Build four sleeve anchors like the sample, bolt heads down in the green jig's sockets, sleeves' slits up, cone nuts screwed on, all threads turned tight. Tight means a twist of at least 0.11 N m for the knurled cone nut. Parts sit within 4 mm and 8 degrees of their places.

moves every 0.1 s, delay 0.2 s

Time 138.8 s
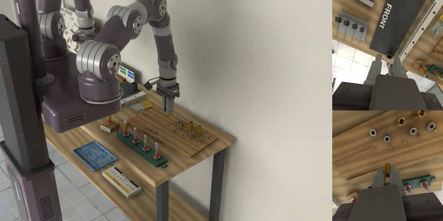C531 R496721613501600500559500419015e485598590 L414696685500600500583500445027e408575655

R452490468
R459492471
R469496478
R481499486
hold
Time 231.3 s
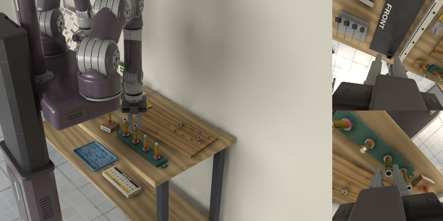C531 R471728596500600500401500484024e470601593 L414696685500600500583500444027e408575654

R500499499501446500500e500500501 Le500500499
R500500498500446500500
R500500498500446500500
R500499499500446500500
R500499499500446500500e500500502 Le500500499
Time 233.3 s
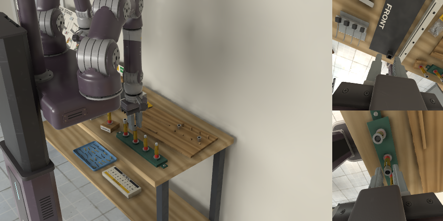C531 R471728596500600500560500580024e470601592 L414696685500600500583500444027e408576654

R500500498500446500500
R500499499500446500500
R500499499500446500500
R499499499501445500500
R499499499501449499500
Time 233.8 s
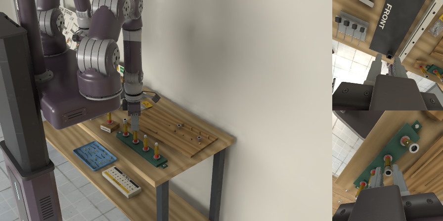C531 R471728596500600500467500594024e469601589 L414696685500600500583500444027e408576654

R500499499500468499500
R500499498500488500500
Re506498517
Re504499515
R500500499
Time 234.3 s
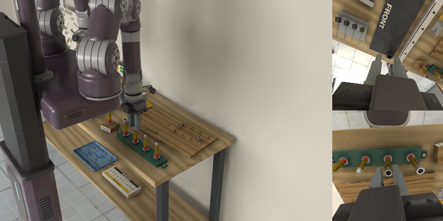C531 R471728596500600500426500567024e468602587 L414696685500600500583500444027e408576654

hold
R500499499500500500476
hold
hold
hold
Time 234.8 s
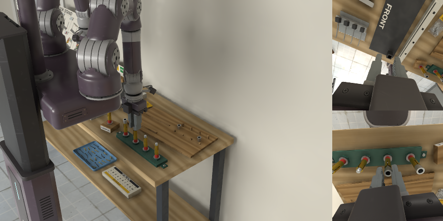C531 R471728596500600500426500567016e468602587 L414696685500600500583500444027e408576654

R500499499500504500500
R500499499500522500500
R500499498500542500500
R500499499500552500500
R500499499500554500500e498501496 Le500500501
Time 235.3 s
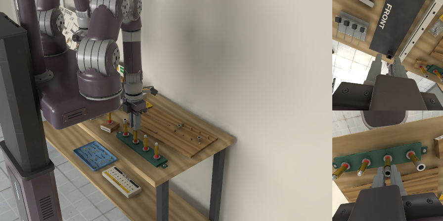C531 R471728596500600500450500587016e469602588 L414696685500600500583500444027e408576654

R500500499500554500500
R499499499500554500500
R500499499500553500500
R500499499500553500500
R500500499500553500500
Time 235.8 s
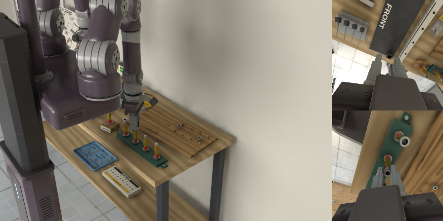C531 R471728596500600500545500590016e468602587 L414696685500600500583500444027e408575654

R500500499501554500500e501501505
R500499499501554500500
R500499499501554500500
R500499499500554500500
R500499499500554500500e500500503
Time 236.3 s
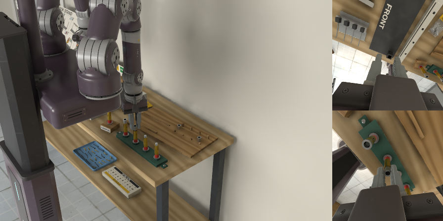C531 R471728596500600501599500513016e468602586 L414696685500600500583500444027e408575654

R500499499500554500500e500500501
R500499499500553500500e500500500
R500499499500553500500e500500501
R500500498500554499500e499500500
R500500498500554499500e499500500
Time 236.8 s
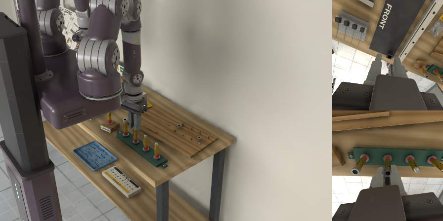C531 R471728597500600500558500419016e468602587 L414696685500600500583500444027e408575654

R500499498500554500500e500500500
R500499499500553500500e500500500
R501499499500553500500e499501500
R500499498500553500500
R500499498500554500500
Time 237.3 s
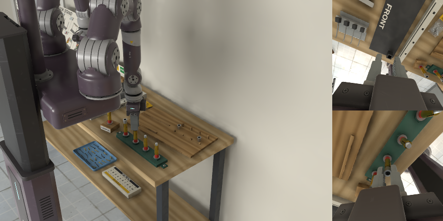C531 R471728596500600500474500403016e468602587 L414696685500600500583500444027e408575654

R500500499500554499500
R500500499500554499500
R500499499500553500500
R500499499500550500500
R500499499500532500500
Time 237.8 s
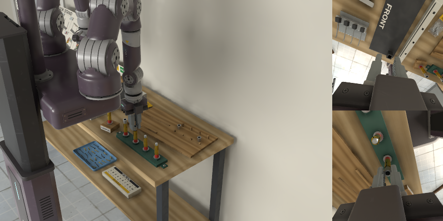C531 R471728596500600500403500477016e469602587 L414696685500600500583500444027e408575654

hold
hold
R500499499501500499510
R500499499501500499508
hold
